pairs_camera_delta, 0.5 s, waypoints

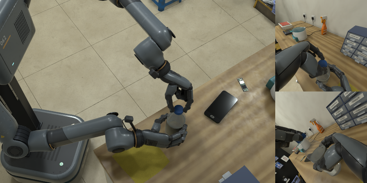R 133 113 1156, 63 -52 58, 77 54 -34, 59, tips 17 9 124, 27 83 125, 6 84 125, -16 83 121. L 141 55 1082, 2 92 39, -99 7 -11, 16, tips 17 -22 123, 25 -63 124, 6 -46 63, -14 -43 57. Camera 1121, 1 -54 -84

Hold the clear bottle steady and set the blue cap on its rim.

R: position x=+1 y=+0 z=+1 rotation rx=+0.1 ry=+0.0 rz=-0.1 grip=-14 thumb thumb_x=+2 thumb_y=+26 thumb_z=-3 index index_x=-1 index_y=-14 index_z=-1 middle middle_x=+0 middle_y=-7 middle_z=-1 ring ring_x=+0 ring_y=-3 ring_z=+0 | L: position x=+6 y=+1 z=+0 rotation rx=-1.0 ry=+16.5 rz=+25.6 grip=-15 thumb thumb_x=+3 thumb_y=-26 thumb_z=-8 index index_x=-2 index_y=+23 index_z=-10 middle middle_x=+0 middle_y=+1 middle_z=+1 ring ring_x=+0 ring_y=+1 ring_z=+0
